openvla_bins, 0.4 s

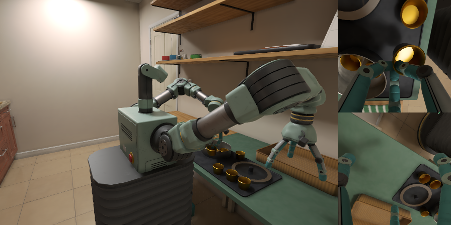R 421 177 596, -1 97 24, -51 -21 84, 142, tips 0 -82 147, 71 41 147, -71 41 147. L 256 194 1017, -1 97 24, -51 20 -84, 0, tips 0 9 147, 7 -4 146, -6 -4 146. Base. Camera 546, 1 -97 -24

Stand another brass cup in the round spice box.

128 128 128 128 128 128 255 128 128 128 128 128 128 128 128 128 132 122 147 128 162 137 0 128 128 128 129 128 128 127 128 128 128 128 128
